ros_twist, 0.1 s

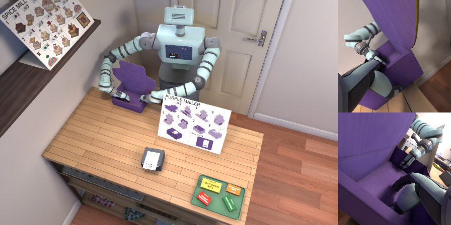R 372 -351 905, -26 8 -96, 23 97 2, 45, tips 14 10 104, 18 69 105, 4 67 103. L 387 -195 917, -23 -7 -97, 22 97 -12, 5, tips 12 -28 102, 17 -46 104, 2 -46 104. Base. Camera 1622 236 2446, -60 -13 -79, -17 98 -3

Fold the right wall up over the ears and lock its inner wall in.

right_twist: {linear: {x: 0.000, y: 0.000, z: 0.000}, angular: {x: 0.00, y: 0.00, z: 0.00}}
right_gripper: {position: 0.048}
right_thumb: {thumb_x: 0.000, thumb_y: 0.000, thumb_z: 0.000}
right_index: {index_x: 0.000, index_y: 0.000, index_z: 0.000}
right_middle: {middle_x: 0.000, middle_y: 0.000, middle_z: 0.000}
left_twist: {linear: {x: -0.007, y: -0.002, z: -0.021}, angular: {x: 0.00, y: 0.00, z: 0.00}}
left_gripper: {position: 0.000}
left_thumb: {thumb_x: 0.005, thumb_y: -0.012, thumb_z: 0.014}
left_index: {index_x: 0.008, index_y: 0.034, index_z: -0.020}
left_middle: {middle_x: 0.019, middle_y: 0.032, middle_z: -0.024}
cmd_vel: {linear: {x: 0.000, y: 0.000}, angular: {z: 0.00}}
